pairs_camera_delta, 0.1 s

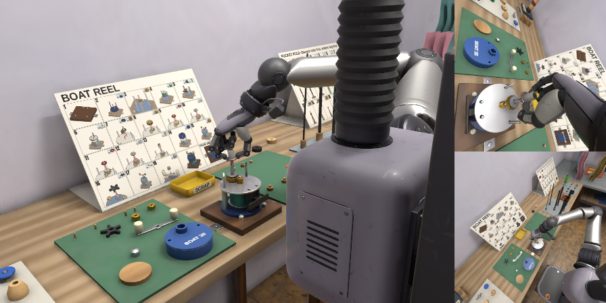R 9 17 842, 6 93 35, -100 3 7, 9, tips 14 24 90, 15 54 91, 6 37 54, -9 36 48. Base. Camera 429, -5 -94 -35

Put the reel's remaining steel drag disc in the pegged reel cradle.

position x=-11 y=-10 z=-9 grip=-9 thumb thumb_x=+1 thumb_y=+3 thumb_z=-1 index index_x=+0 index_y=-3 index_z=-1 middle middle_x=+0 middle_y=+0 middle_z=+0 ring ring_x=+0 ring_y=+0 ring_z=+1 | base forward=+0 left=+0 turn_left=+0.0
